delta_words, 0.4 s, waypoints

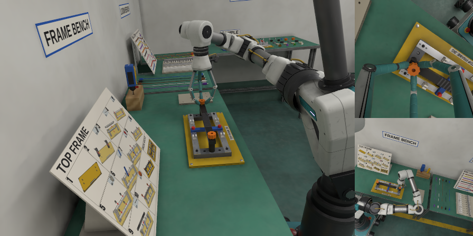R 78 425 962, 0 100 0, 7 0 -100, 23, tips 0 -18 198, 15 8 198, -16 9 199. Base. Camera 510, -3 46 89, 100 7 0

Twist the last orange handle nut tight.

R up 1 cw 37 close 14t500507498i490497497m509493497 B500500500
